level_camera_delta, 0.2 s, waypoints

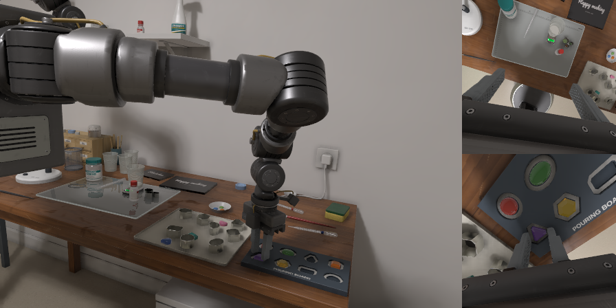R 100 418 728, 0 100 1, 60 1 -80, 29. L -467 48 1026, 7 97 25, 96 0 -28, 110. Base. Camera 1209, 1 22 97, 100 -6 0

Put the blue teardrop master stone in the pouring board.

R497488501500501500500 L500500500 B500500500
